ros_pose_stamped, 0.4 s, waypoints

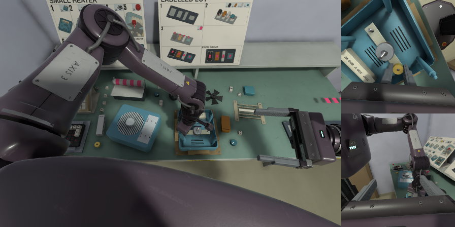R 310 -168 363, -4 98 -21, 100 6 5, 110. L 415 11 45, 0 0 -100, -92 39 0, 24. Base. Camera 120 14 703, 49 12 -86, 24 -97 0
right_pose: {position: {x: 0.3098, y: -0.1677, z: 0.3629}, orientation: {x: -0.524, y: -0.575, z: -0.444, w: 0.444}}
right_gripper: {position: 0.1100}
left_pose: {position: {x: 0.4148, y: 0.0107, z: 0.0448}, orientation: {x: 0.550, y: -0.835, z: 0.000, w: 0.001}}
left_gripper: {position: 0.0242}
base: {forward: 0.0000, left: 0.0000, turn_left: 0.000}

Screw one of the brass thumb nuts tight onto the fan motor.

right_pose: {position: {x: 0.3097, y: -0.1679, z: 0.3624}, orientation: {x: -0.525, y: -0.575, z: -0.444, w: 0.443}}
left_pose: {position: {x: 0.4145, y: 0.0106, z: 0.0441}, orientation: {x: 0.467, y: -0.884, z: 0.000, w: 0.001}}
left_gripper: {position: 0.0165}
base: {forward: 0.0001, left: 0.0000, turn_left: 0.000}
